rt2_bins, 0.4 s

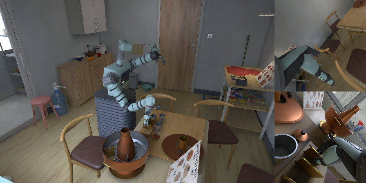R 492 -364 832, 0 0 -100, 0 -100 0, 16, tips 12 25 104, 18 54 105, 4 54 105. L 350 447 1127, 0 0 -100, -100 9 0, 81, tips 13 10 103, 18 -89 104, 3 -90 105. Base. Camera 876 -1447 1658, -36 83 -42, 92 39 -1

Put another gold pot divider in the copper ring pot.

0 128 128 128 128 128 128 245 128 134 128 128 122 128 127 122 128 128 128 128 128 128 128 0 128 128 128 128 128 128 128 128 128 128 128 128
